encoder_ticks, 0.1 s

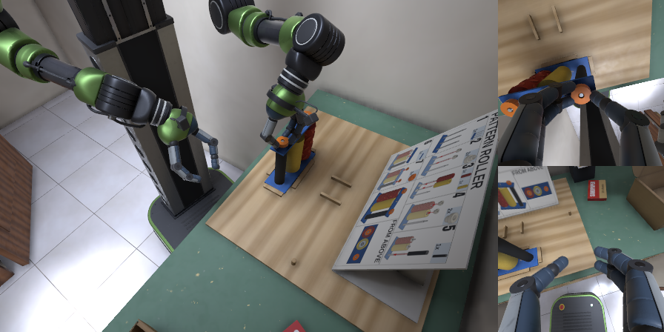R joints -23 -39 121 41 -35 72, 357 -101 170, 71 0 -70, 0 -100 0, 38, tips 0 -28 146, 12 27 147, -12 27 146. L joints -10 -3 109 41 -101 102, 426 87 186, 1 0 -100, -15 -99 0, 20, tips 0 21 144, 12 -16 146, -12 -16 146. Torso joints 834. Base. Camera 737 -283 687, -48 40 -78, 67 74 -4
1787,1604,3428,2515,1648,2864,38,0,-28,146,12,27,147,-12,27,146,1930,2019,3288,2510,898,3208,20,0,21,144,12,-16,146,-12,-16,146,834,0,0,2048

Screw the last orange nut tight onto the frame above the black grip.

1786,1604,3428,2516,1649,2863,38,0,-28,146,12,27,147,-12,27,147,1930,2052,3253,2528,788,3083,5,0,4,137,12,-2,140,-12,0,140,834,0,0,2048
